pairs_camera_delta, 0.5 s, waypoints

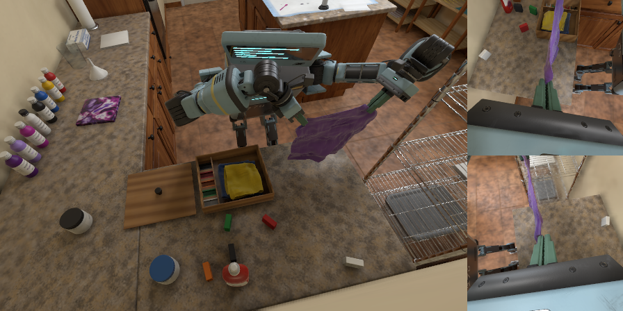R 223 -112 716, 65 44 61, 17 70 -69, 1. L 457 -158 746, -52 66 54, -17 -70 69, 3. Base. Camera 1763, -5 -57 -82

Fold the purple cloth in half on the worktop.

R: position x=-11 y=-35 z=+45 rotation rx=+2.2 ry=-2.2 rz=+1.5 grip=-1 | L: position x=-12 y=-32 z=+48 rotation rx=+2.4 ry=+0.7 rz=-1.0 grip=+1 | base forward=+0 left=+0 turn_left=+0.0
